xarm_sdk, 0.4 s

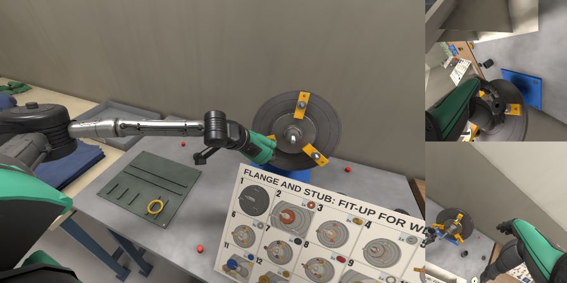R 473 -151 594, 0 0 -100, 100 0 0, 96, tips 15 -12 123, 21 106 124, 4 106 125, -13 107 122, -28 104 102. L 526 89 190, 91 0 -41, 21 86 46, 32, tips 16 -22 124, 24 -69 126, 6 -70 125, -10 -43 56, -22 -42 51. Base. Head 26 39. Camera 89 37 565, 68 33 -65, 43 -90 -1
right.set_servo_cartesian([473.5, -151.1, 593.9, -179.9, 0.0, 90.0])
right.set_gripper_position(850)
right.move_thumb(14.9, -12.0, 123.1)
right.move_index(21.1, 105.6, 124.2)
right.move_middle(3.9, 106.3, 125.3)
right.move_ring(-12.5, 106.7, 121.6)
right.move_little(-28.1, 104.4, 102.2)
left.set_servo_cartesian([525.7, 88.7, 189.9, 131.7, 51.8, 125.2])
left.set_gripper_position(287)
left.move_thumb(15.6, -22.1, 124.2)
left.move_index(23.8, -69.3, 125.6)
left.move_middle(6.1, -69.8, 125.0)
left.move_ring(-10.3, -42.5, 56.0)
left.move_little(-22.0, -42.1, 51.0)
base.move(0.0, 0.0, 0.0)
head.move(25.6, 39.2)

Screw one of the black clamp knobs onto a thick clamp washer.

right.set_servo_cartesian([473.5, -151.2, 593.9, -180.0, 0.0, 90.0])
left.set_servo_cartesian([528.8, 88.6, 188.4, 131.7, 51.8, 125.2])
left.set_gripper_position(153)
left.move_thumb(17.4, -42.1, 119.1)
left.move_index(22.3, -58.3, 123.0)
left.move_middle(6.3, -59.7, 121.8)
left.move_ring(-10.5, -42.4, 55.6)
left.move_little(-21.6, -42.0, 50.9)
